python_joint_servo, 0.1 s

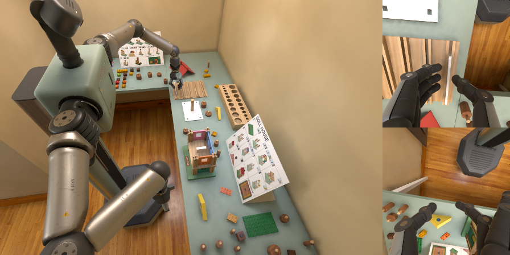R joints 98 86 -118 137 -76 -13 34, 299 -371 191, -1 0 -100, -26 97 0, 37, tips 0 -29 145, 23 102 129, 0 26 147, -23 101 131. L joints 87 68 -124 77 -54 7 101, 462 560 81, 0 -1 -100, -100 1 0, 21, tips 0 20 145, 23 -18 147, 0 -18 147, -23 -18 147. Torso joints 844. Base. Camera 363 -645 1035, 12 62 -78, 99 -17 2
right.servo_j([1.717, 1.503, -2.051, 2.393, -1.333, -0.230, 0.601])
right.gripper.move(0.037)
right.move_thumb(0.000, -0.029, 0.145)
right.move_index(0.023, 0.102, 0.129)
right.move_middle(0.000, 0.026, 0.147)
right.move_ring(-0.023, 0.101, 0.131)
left.servo_j([1.518, 1.184, -2.161, 1.340, -0.934, 0.121, 1.760])
left.gripper.move(0.021)
left.move_thumb(0.000, 0.020, 0.145)
left.move_index(0.023, -0.018, 0.147)
left.move_middle(0.000, -0.018, 0.147)
left.move_ring(-0.023, -0.018, 0.147)
torso.move(0.844)
base.move(0.000, 0.000, 0.000)

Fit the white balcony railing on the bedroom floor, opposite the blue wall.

right.servo_j([1.717, 1.503, -2.051, 2.394, -1.334, -0.230, 0.602])
right.move_thumb(0.000, -0.028, 0.145)
right.move_index(0.023, 0.103, 0.130)
right.move_ring(-0.023, 0.103, 0.128)
left.servo_j([1.487, 1.180, -2.158, 1.331, -0.908, 0.120, 1.769])
left.gripper.move(0.019)
left.move_thumb(0.000, 0.018, 0.146)
left.move_index(0.023, -0.017, 0.147)
left.move_middle(0.000, -0.017, 0.147)
left.move_ring(-0.023, -0.017, 0.147)
